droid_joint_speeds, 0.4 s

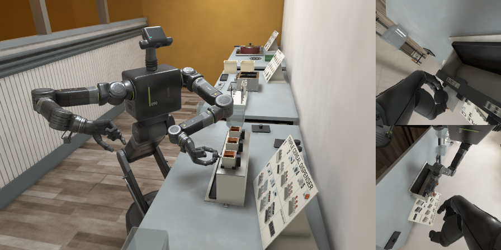R joints 46 99 -42 100 159 -59 -145, 438 -400 342, 82 28 -51, -32 95 2, 29, tips 15 17 124, 15 78 126, 6 44 74, -10 40 65, -22 39 59. L joints 78 4 -106 97 -1 -101 -4, 529 -6 192, 75 66 3, -61 67 43, 28, tips 15 -24 124, 24 -67 125, 6 -67 125, -10 -43 56, -22 -42 51. Torso joints 259. Base. Camera 1384 -723 831, -76 52 -40, 58 81 -4

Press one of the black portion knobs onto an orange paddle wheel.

[0.00, 0.00, 0.00, 0.00, 0.00, 0.00, 0.00, 0.70, 0.000, 0.000, 0.000, 0.000, 0.000, 0.000, 0.000, 0.000, 0.000, 0.000, 0.000, 0.000, 0.000, 0.000, 0.000, 0.01, 0.05, 0.00, -0.01, 0.00, 0.06, 0.00, 0.86, 0.000, 0.000, 0.000, 0.000, 0.000, 0.000, 0.000, 0.000, 0.000, 0.000, 0.000, 0.000, 0.000, 0.000, 0.000, 0.000, 0.000, 0.000, 0.000]
